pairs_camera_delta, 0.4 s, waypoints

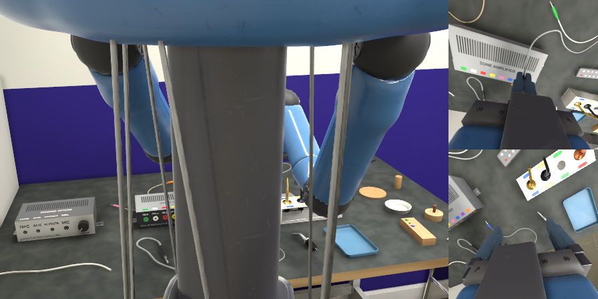R 148 77 1304, -2 87 49, 99 9 -10, 94. L -82 71 1438, 0 94 34, 95 -11 29, 6. Base. Camera 688, 0 -94 -34

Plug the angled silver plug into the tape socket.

R: position x=+1 y=+0 z=+0 rotation rx=+0.0 ry=+0.0 rz=+0.1 | L: position x=+1 y=+0 z=+0 rotation rx=+0.0 ry=+0.0 rz=+0.1 grip=-6 | base forward=-23 left=+38 turn_left=+0.0
